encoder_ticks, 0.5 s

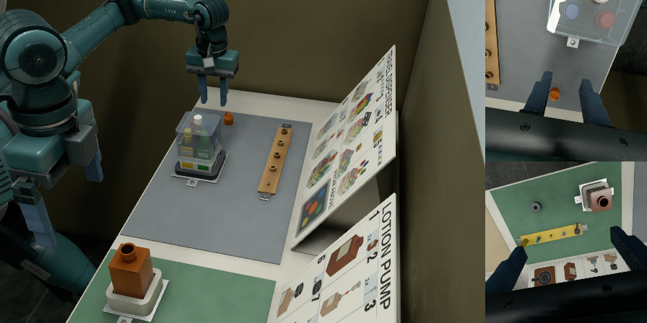R joints 155 37 -121 96 -41 99 -131, 371 -189 318, 0 0 -100, 0 100 0, 110. L joints 130 77 -116 110 -78 100 -60, 383 390 131, 0 0 -100, -100 2 0, 37. Torso joints 261. Base. Camera 681 -582 743, -18 76 -62, 97 23 1
3810,2470,669,3145,1582,3178,558,110,3530,2925,731,3295,1166,3186,1369,37,261,0,0,2048

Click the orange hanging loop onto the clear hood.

3810,2470,669,3144,1582,3179,558,110,3467,3004,701,3181,1074,3133,1191,37,261,0,0,2048
